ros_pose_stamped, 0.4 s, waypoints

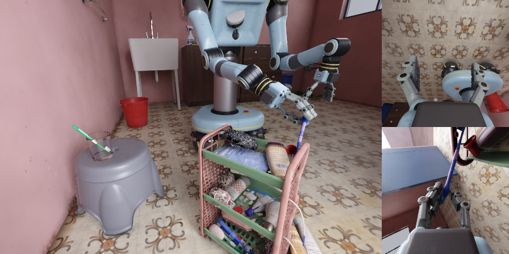R 750 -67 436, 80 38 -47, -44 -17 -88, 14. L 481 241 411, -18 0 -98, 0 -100 0, 104. Camera 1143 -490 599, -92 19 -35, 22 98 -3
right_pose: {position: {x: 0.7502, y: -0.0674, z: 0.4359}, orientation: {x: -0.717, y: 0.470, z: -0.266, w: 0.440}}
right_gripper: {position: 0.0138}
left_pose: {position: {x: 0.4815, y: 0.2412, z: 0.4112}, orientation: {x: 0.996, y: 0.000, z: -0.089, w: 0.001}}
left_gripper: {position: 0.1040}

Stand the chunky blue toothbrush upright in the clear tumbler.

right_pose: {position: {x: 0.7491, y: -0.0671, z: 0.4378}, orientation: {x: -0.646, y: 0.560, z: -0.208, w: 0.475}}
right_gripper: {position: 0.0001}
left_pose: {position: {x: 0.4813, y: 0.2411, z: 0.4112}, orientation: {x: 0.996, y: 0.000, z: -0.089, w: 0.001}}
